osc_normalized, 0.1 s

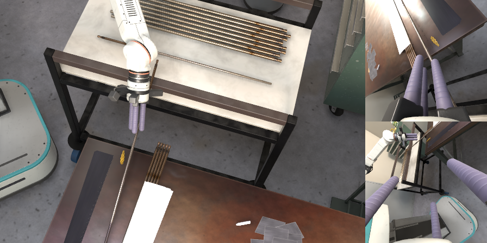R 415 -82 994, 17 89 -43, 97 -22 -8, 116. L 578 493 887, 57 -37 -73, -80 -45 -40, 22. Camera 1229 245 2278, -39 25 -89, 47 88 4

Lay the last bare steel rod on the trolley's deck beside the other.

[0.000, 0.000, 0.000, 0.000, 0.000, 0.000, -1.00, 0.054, -0.040, -0.016, -0.034, -0.005, -0.036, 0.62]
